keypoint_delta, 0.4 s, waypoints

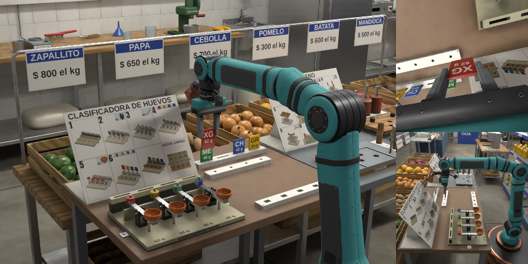R 35 591 1733, -1 100 -1, -83 -2 -56, 51. Camera 767, 0 32 95, 100 0 0

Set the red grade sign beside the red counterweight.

R386520389485501489501497500
